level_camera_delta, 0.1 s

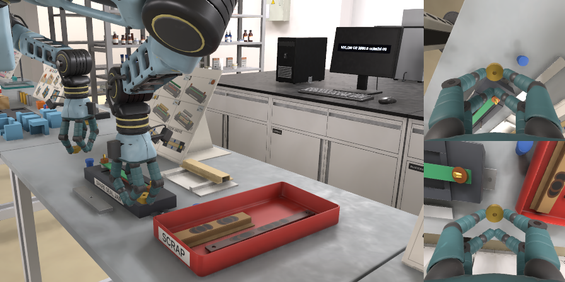R -147 316 727, 0 100 0, 72 0 -69, 23, tips 19 -19 130, 19 20 131, -19 6 126, -19 -7 126. L -344 301 1021, 0 100 0, 28 0 96, 23, tips 18 20 130, 19 -19 131, -19 -6 127, -19 6 127. Base. Camera 1232, 0 27 96, 100 0 0

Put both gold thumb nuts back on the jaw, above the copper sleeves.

R513493510500418500485t500511497i500481493m500496498r500504498 L521494500500464500485t500489496i500518493m500507497r500492496 B500500500
